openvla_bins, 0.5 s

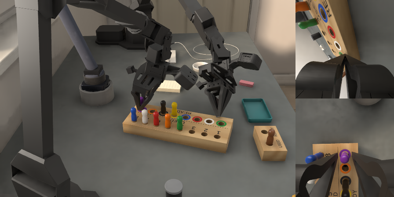R -12 15 822, -18 79 59, 33 -51 79, 28. L 180 35 784, -5 92 -39, 60 34 72, 0. Camera 494, -5 -85 -53

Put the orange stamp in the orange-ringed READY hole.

130 102 107 129 128 128 110 128 128 128 128 128 128 0
